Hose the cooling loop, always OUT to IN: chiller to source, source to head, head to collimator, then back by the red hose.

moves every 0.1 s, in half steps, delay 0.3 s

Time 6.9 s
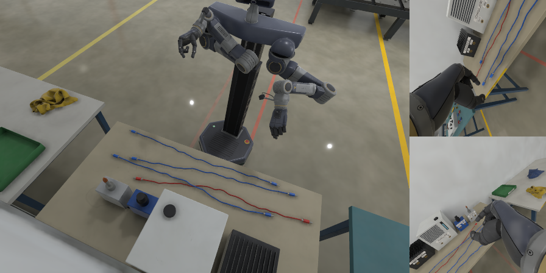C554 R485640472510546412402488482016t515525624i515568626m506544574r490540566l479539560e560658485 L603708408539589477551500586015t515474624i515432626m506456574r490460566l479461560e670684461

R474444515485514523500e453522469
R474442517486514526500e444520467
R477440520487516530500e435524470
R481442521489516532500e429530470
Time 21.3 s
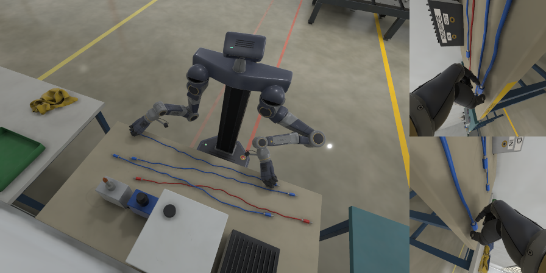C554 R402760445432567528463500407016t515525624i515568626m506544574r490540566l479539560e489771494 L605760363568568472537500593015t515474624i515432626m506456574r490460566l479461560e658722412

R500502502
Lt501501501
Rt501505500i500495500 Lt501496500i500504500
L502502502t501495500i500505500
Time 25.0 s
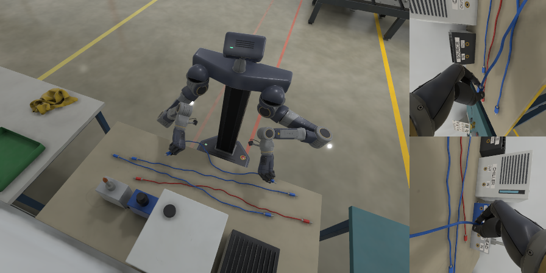C554 R471732387441574468550502413000t515542625i517551626m506544568r491540560l479540554e450748459 L595737357555573458564496576004t516467625i517440626m506455563r490457556l478458551e661709410

R548496457498480498500m500501498r499501498 L501488465509536508500t502472488i505528487
R544496458498482500500t503528487i505473486m500501498r499501499l500501499 L499488465507536508500t503470486i506530485
R542498458498482500500t503525489i505476488r499501499l500501499e518496471 L498490463505536505500
R542498458498482500500t503522491i504478490r500501499e518496473 L498490463505536505500i506530486
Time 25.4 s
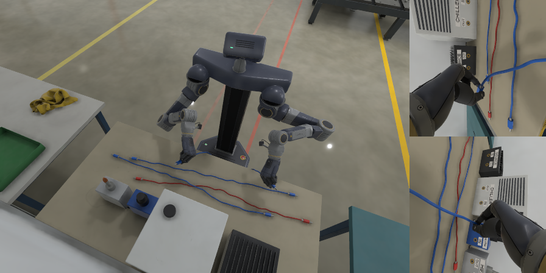C554 R484731375448574458564501423000t515542625i517551625m506544564r491541558l479541552e452745450 L594735349539578451582495557003t516466624i515441626m506455563r490457556l478458551e666708419

R544500456496482499500t503524490i504477489r500502499e514490474 L498490461505536505500t502471487
R543500454496482501500t503527488i505474487 L496492460503536505500
R541500454496482501500t504530486i506471485 L493492458501536504500
R541500454496482501500t504531485i506470484 L491494455499536506500
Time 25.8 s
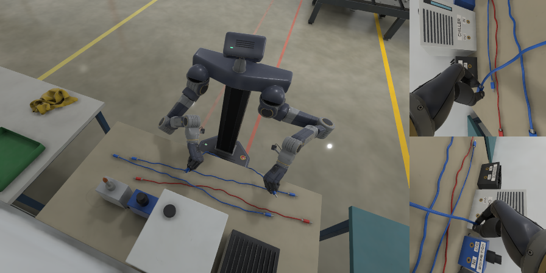C554 R494731365455574450574500433000t515542625i517551626m506545563r490542556l478542551e456742444 L593733340521582446595496532002t516466624i516441626m506455563r490457556l478458551e666708420

R538502449496484501500 L490496453495536505500e476518460
R536504446496484501500 L488498450491534504500e474512458
R536504446493484503500 L485502448487532503500
R535506444493484503500 L481504445483532502500
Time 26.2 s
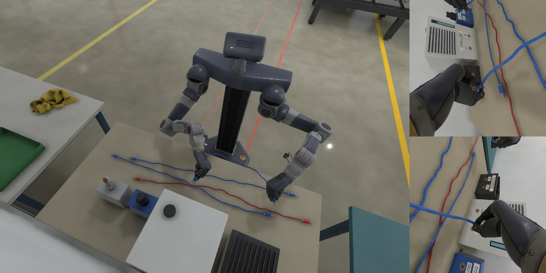C554 R504731353461572443582500443000t515542625i517551626m506545562r490543556l478542551e459739437 L591732330503582443600500505003t516466624i516441626m506455563r490457556l478458551e661712412

R535508440493484503500 L478508440481530502500t500477491i504523490m500500499
R532510435493484503500 L475512435479526502500t499485495i503515495
R528512438496486501500 L475514437481522502500t499486495e457510454
R520510447496490501500 L477516444485516501500e458502456
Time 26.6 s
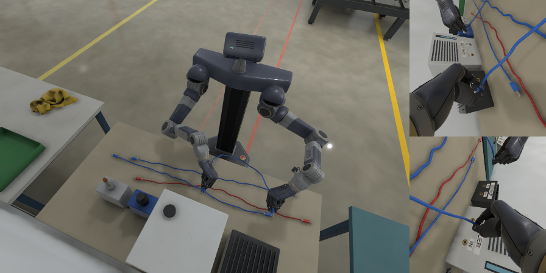C554 R512733340466570436589500453000t515543625i517551626m506545562r490543556l478542551e464735431 L587732317485576437598502480003t516466624i516441626m506455563r490457556l478458551e654717402

R513508460496494499500 L483512457490510500500t502485495e464500466
R506506473498496500500 L486510470494506501500t502483495i501517494e471500473
R501506484t503527487i505473486 L490506481t502485495i501515494
R500502492t502519492i503481492 L494502490i502515495
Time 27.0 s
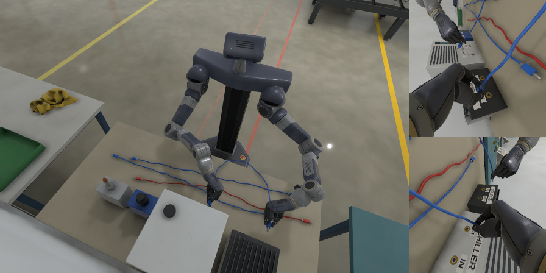C554 R518736326471567432592501462000t515543625i517551626m506545562r490543556l478542551e468732426 L581736303474568432594500465003t514466624i517441626m506455562r490457556l478458551e645718394

R498500498t502515494i503485494 L498500498
L498498500
hold
Rt500516494i497485494
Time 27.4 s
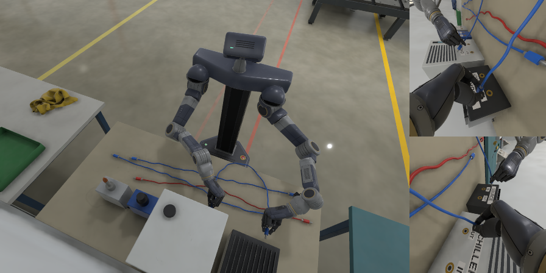C554 R519737322472567431593500463000t515542625i518551626m506545562r490543556l478542551e470731425 L579737298473567431593500463004t515467624i516441626m506455562r490457556l478458551e642718391

Rt499517494
Rt499517493i496485493
Rt501518493i499483493
Ri499482492
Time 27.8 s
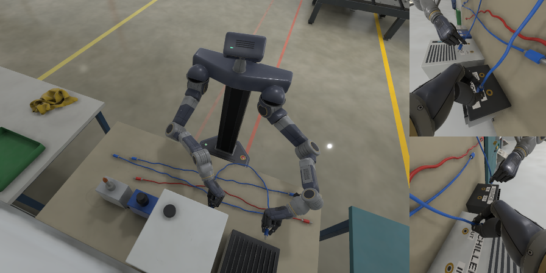C554 R519737322472567431593500463000t517542625i522550626m506545562r490543556l478542551e470731425 L579737298473567431593500464003t515466624i516440626m506455562r490457556l478458551e642718391

Rt500519492 L499496504
Rt502520492i503481492 L497496505
hold
Rt503521491i504480491
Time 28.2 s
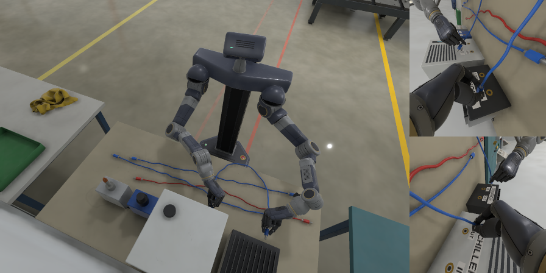C554 R519737322472567431593500463000t514542625i517551625m506545562r490543556l478542551e470731425 L579737298473567431593500464003t515466624i516440626m506455562r490457556l478458551e642718391

R497498503t503522491i504479491
Ri504479490
Rt503523491i504478490
Rt503523490
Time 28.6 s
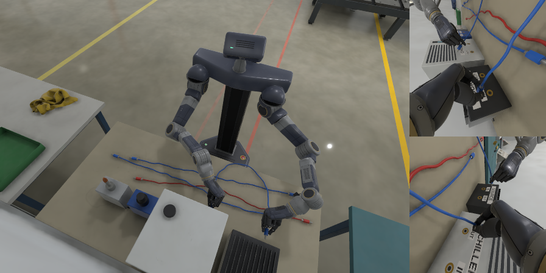C554 R519737322472567431593500463000t514542625i517551625m506545562r490543556l478542551e470731425 L579737298473567431593500464003t515466624i516440626m506455562r490457556l478458551e642718391

Rt503524490i504477489
Ri504476488
Rt503525489
Rt504525489i505475488
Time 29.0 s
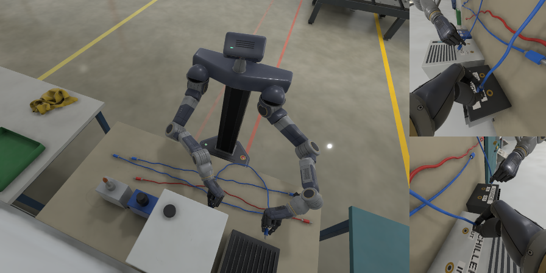C554 R518737322472567431593500463000t514542625i517551626m506545562r490543556l478542551e470731425 L579737298473567431593500464003t515466624i516440626m506455562r490457556l478458551e642718391

Rt504525488
Rt504526488i505474487
Ri505473487
Rt504527487i505473486
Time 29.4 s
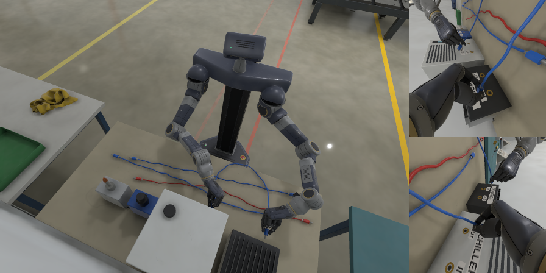C554 R518737322472567431593500463000t514543624i517551626m506545562r490543556l478542551e470731425 L579737298473567431593500464003t515466624i516440626m506455562r490457556l478458551e642718391

Ri505472486
Rt504528487i505472486
hold
hold
